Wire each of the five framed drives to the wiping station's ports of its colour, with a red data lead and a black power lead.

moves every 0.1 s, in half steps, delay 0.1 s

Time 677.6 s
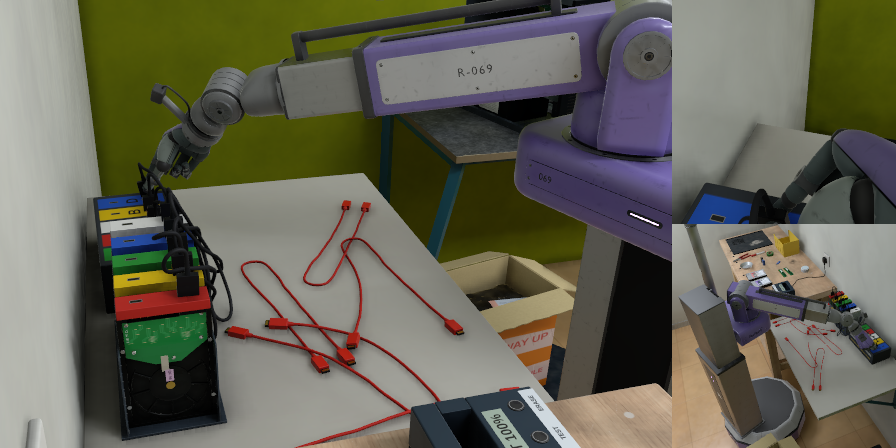C526 R427630544446581478479512597000t515540621i516558621m507532570r492528565l483531556e486582521

R500504500
R500504500
Rt506526487
hold
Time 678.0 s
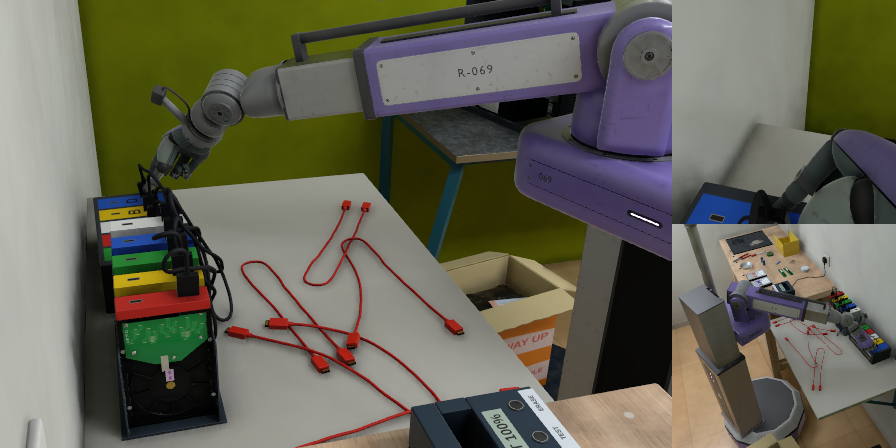C526 R427630544446581478479512597000t515540621i517558621m507532570r492528565l483531556e486583521

hold
R501498497
R501494497
R500494500
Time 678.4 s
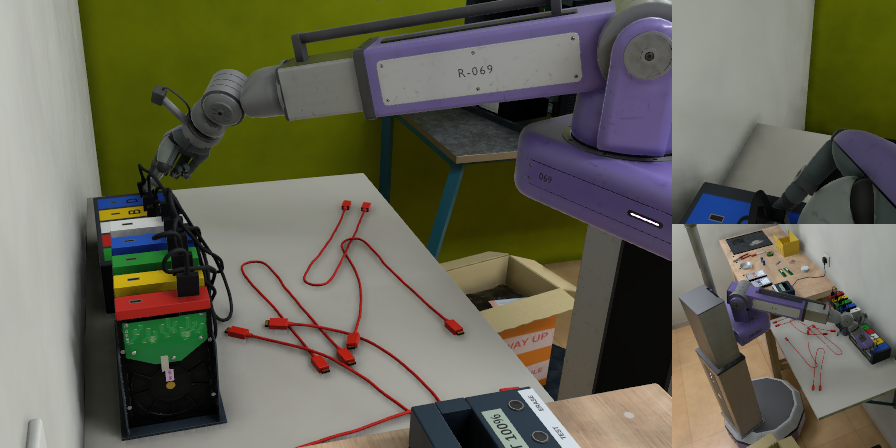C526 R427630544446581478479512597000t516540622i517558621m507532570r492528565l483531556e486583521

hold
hold
R500500500
R500502500
R500504500
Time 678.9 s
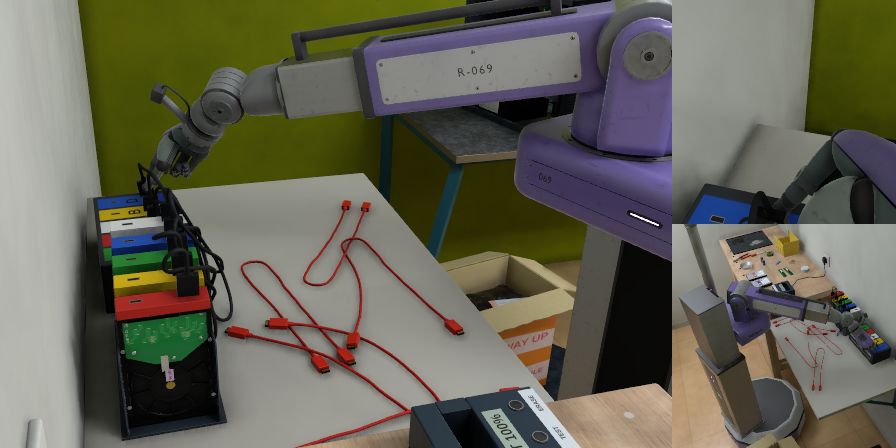C526 R427630544446581478479512597000t516540622i517557621m507532570r492528565l483531556e486582522

R502504499
R502504499
hold
hold
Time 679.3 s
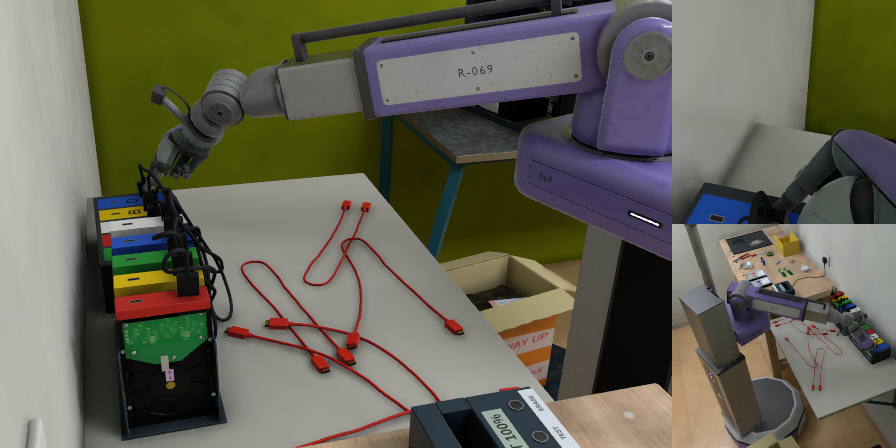C526 R427630544446581478479512597000t516540622i517557621m507532570r492528565l483531556e486583522

R500502500501500497500t504523489i504478491
R500502500501500493500t504521490i504480492
R497502499502500486500t503519491i503482493
R497502499502500481500t503518492i503483494
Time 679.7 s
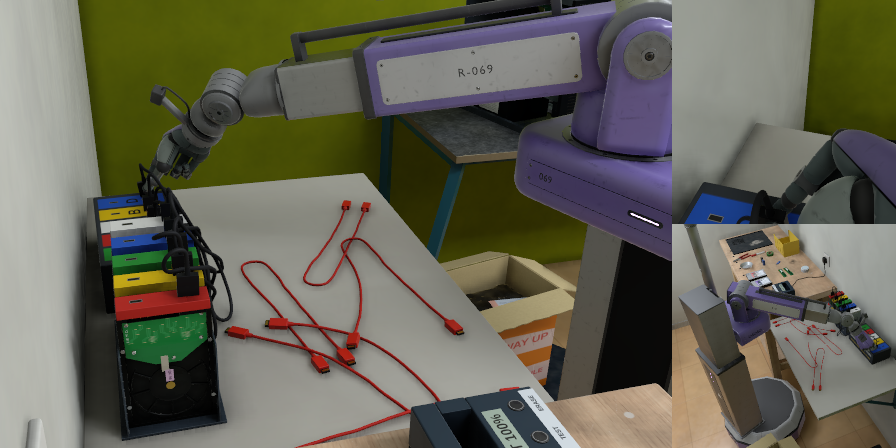C526 R427630544447582478479512597000t516539622i516557621m507532570r492528565l483531556e486582522

R497502499504500480500t503517493i503484495
R498502501504500480500t503516493i503485495
R498502501503500479500t503516494i502485495
R497502499503502479500i501487495
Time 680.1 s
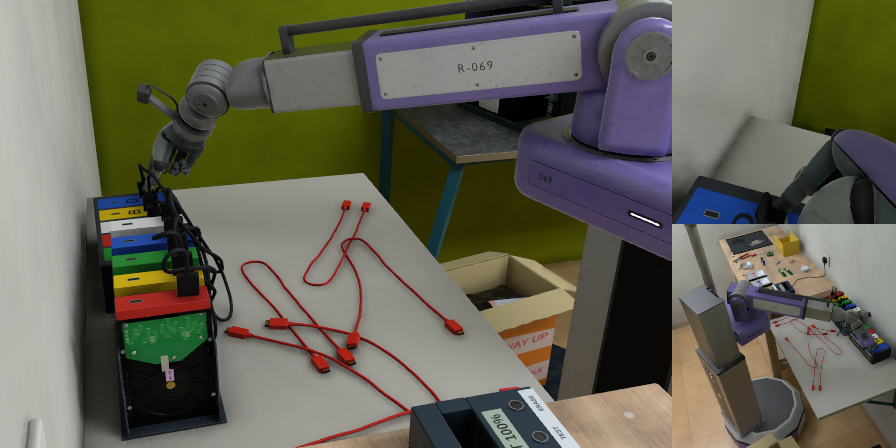C526 R427630544456587480480513597000t516539622i517557621m507532570r492528565l483531556e480580521

R497502499504502480500i501488496
R499502498504500480500
R500502500503500483500
R500502500502500486500
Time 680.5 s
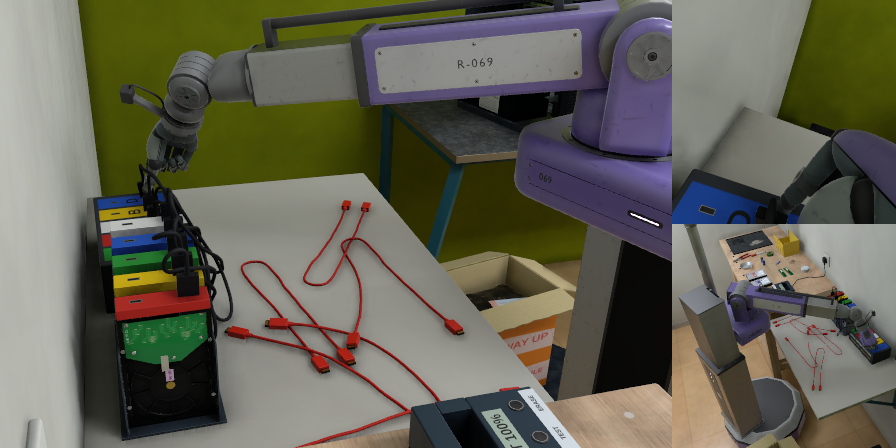C526 R427630544469593482483513598000t516538623i517556621m507532570r492528565l483531556e474577520

hold
hold
hold
R503504501499498498500t503524489i502484494
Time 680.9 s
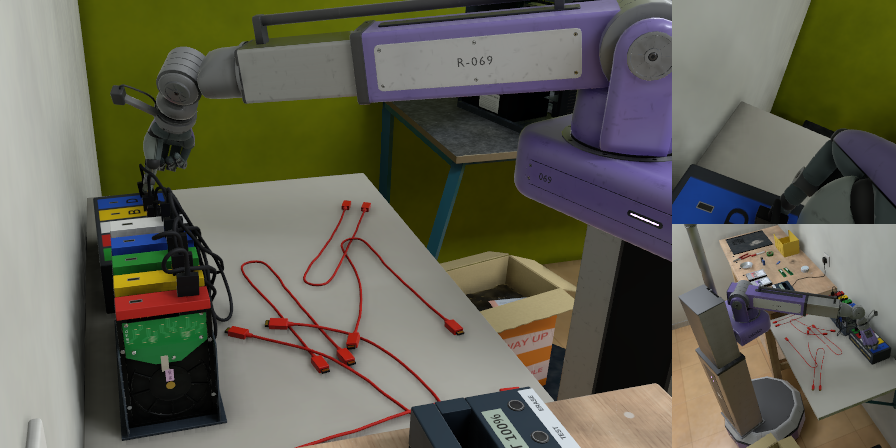C526 R427630544474595483484513598000t517538623i517556621m507532570r492528565l483531556e472576520

R503504501499494498500t503526487i502483493
R505504502500492500500
R505506502499492503500t503524488i503481493
R505506502499498503500t502525488i504479492
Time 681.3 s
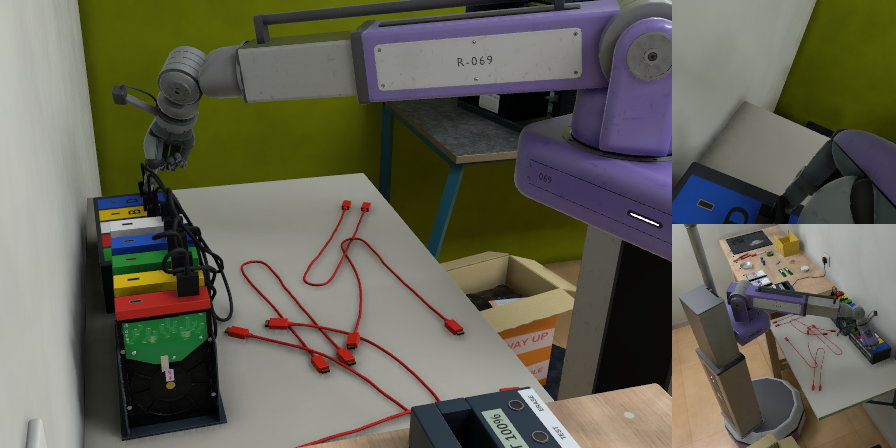C526 R427631544475595482481514597000t517539622i516557621m507532570r492528565l483531556e472576521

R505506502499504503500
R503506501499502503500
R503506501499496503500t502526488i502477491
R504506500500496500500
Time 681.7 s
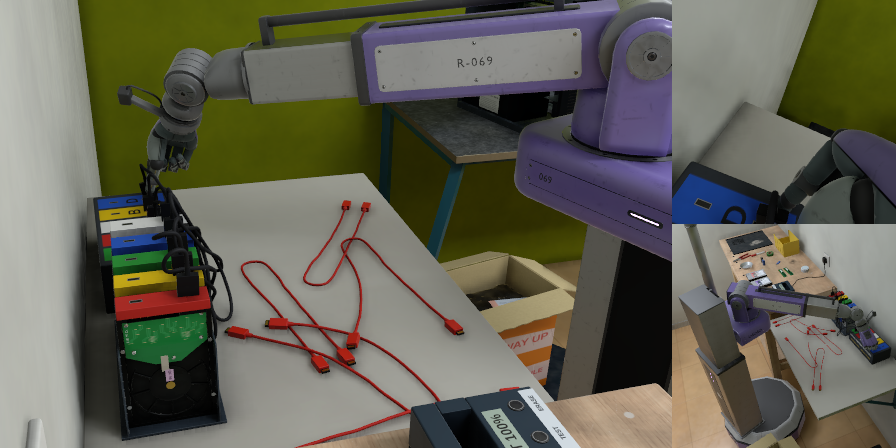C526 R427631545473594481480514597000t516540622i517557621m507532570r492528565l483531556e474577521

R503506501500500500500
R502506499
hold
hold
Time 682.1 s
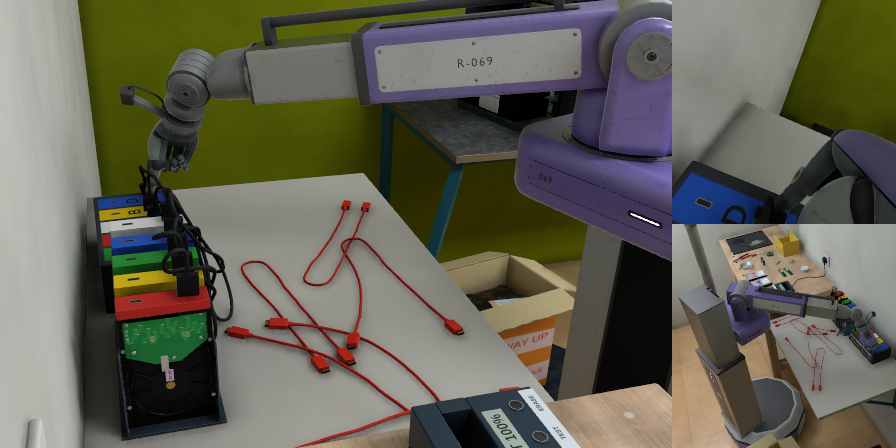C526 R427631545472594480479514597000t516538623i519555621m507532570r492528565l483531556e475577522

hold
R501502502t504535480i504472486
Rt504537478i504470484
R502500499t505537478i505469484
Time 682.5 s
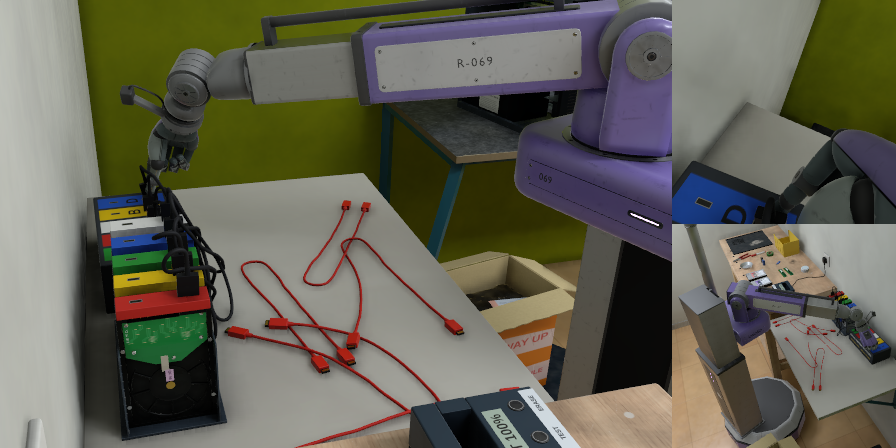C526 R427631545472594480479514597000t516538623i518556621m507532570r492528565l483531556e475577522

R502500499499500503500
R503500501497500508500
R503500501497500512500
R503502501495502513500
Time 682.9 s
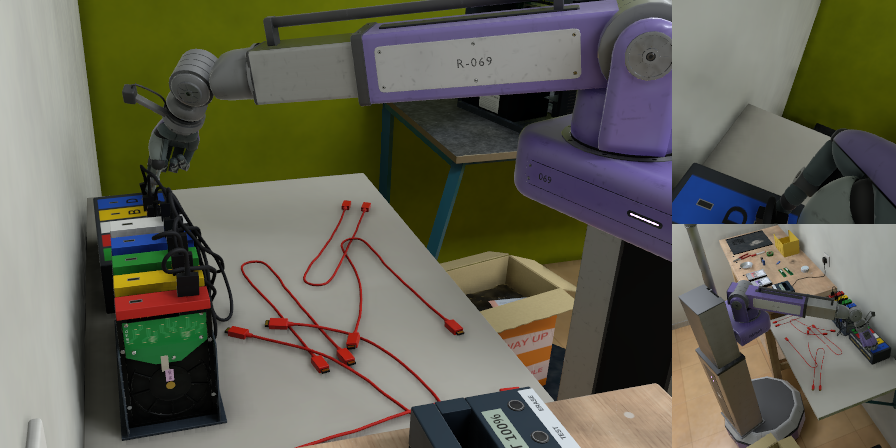C526 R427631545469593479478514597000t515539622i517556621m507532570r492528565l483531556e476577522

R500502500495502513500
R500502500495500513500
R500502500497500512500
R500502500496500511500
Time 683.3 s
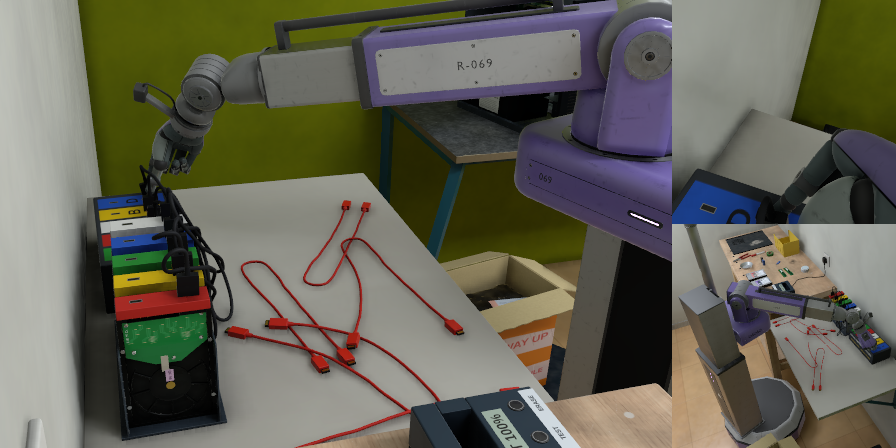C526 R427631545461589477478515596000t514539622i517556621m507532570r492528565l483531556e479579523

R500504500498500510500
hold
R501502502499500503500
R500502500
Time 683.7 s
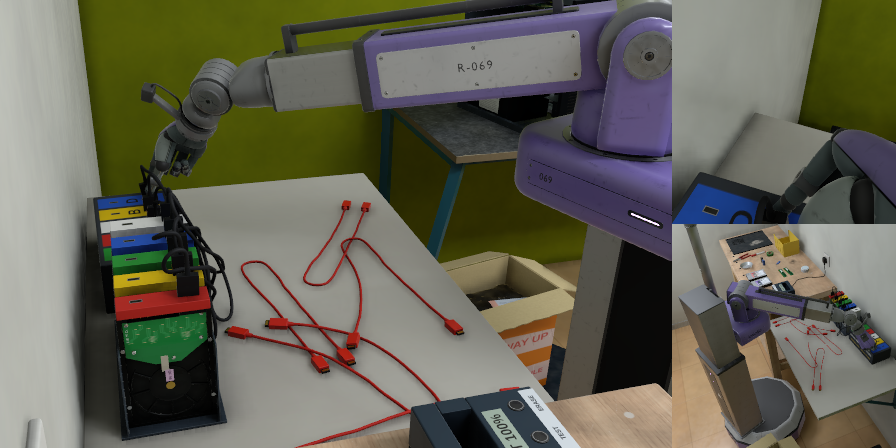C526 R427631545456587476477515596000t514539622i517556621m507532570r492528565l483531556e482580523

hold
hold
hold
R500500500
R500498500
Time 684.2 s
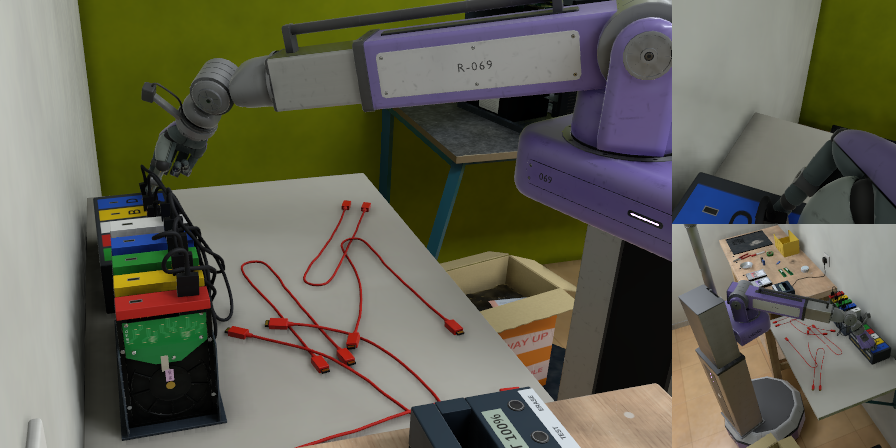C526 R427631545456587475477516596000t514539622i517556621m507532570r492528565l483531556e482580524

R500498500
R500496500
R497496499
R497498499500502500500
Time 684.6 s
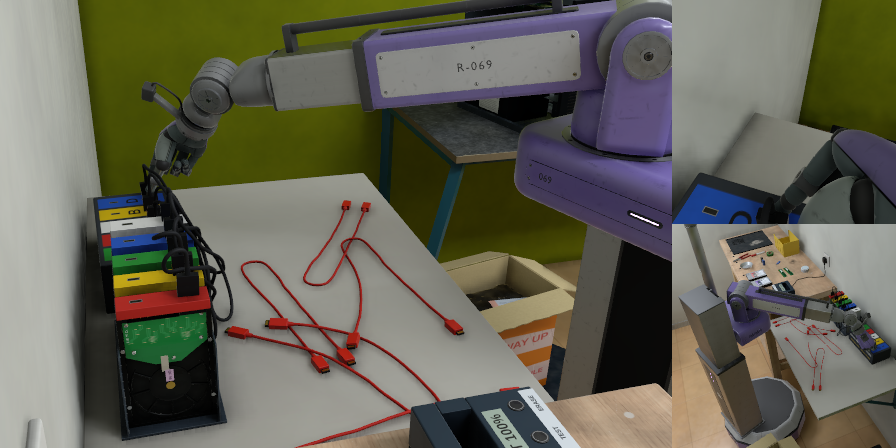C526 R427631545456587475477516596000t514539622i517556621m507532570r492528565l483531556e482580524

R496500497
R497500499
R496500500
hold
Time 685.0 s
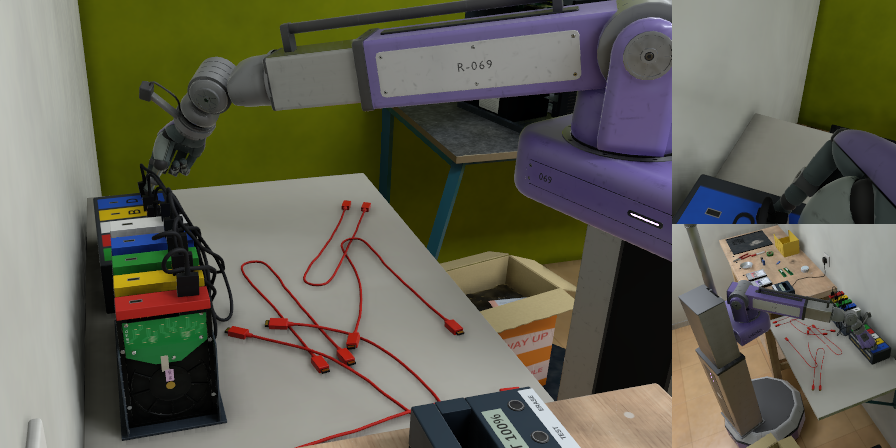C526 R427630544456587476478516596000t514539622i517556621m507532570r492528565l483531556e482580523

R497502499
R499504498
R500504500
R500506500
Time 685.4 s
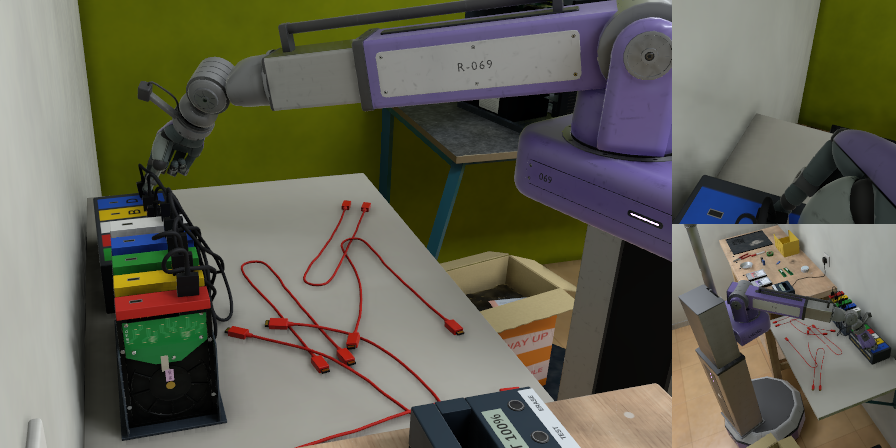C526 R426630544456587476478516596000t514539622i517556621m507532570r492528565l483531556e481580523

hold
hold
R498504501
R500502500
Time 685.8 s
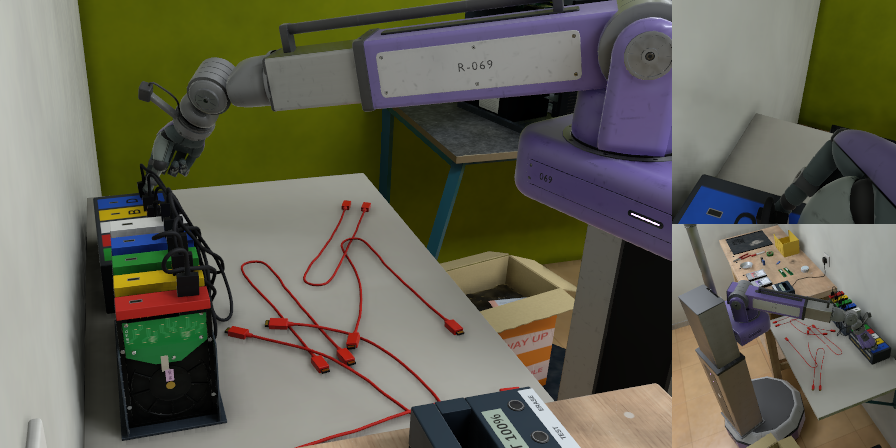C526 R426631544456586476478516596000t514539622i517556621m507532570r492528565l483531556e481580523

R501502502499500503500
R503502501
R504504503498500505500t508537478
R503504501499500507500
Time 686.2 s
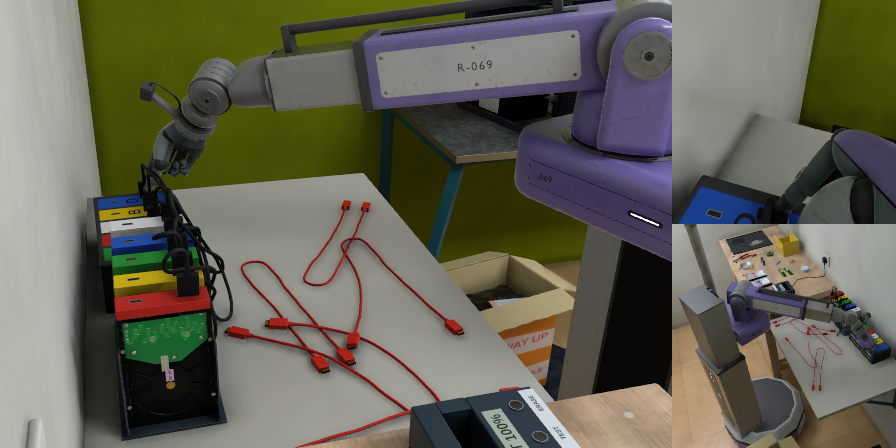C526 R427631544455586475478516596000t514539622i517556621m507532570r492528565l483531556e482580523

R503506501497500508500
R500506500497500508500
R501506502498500505500
R500506500500500504500
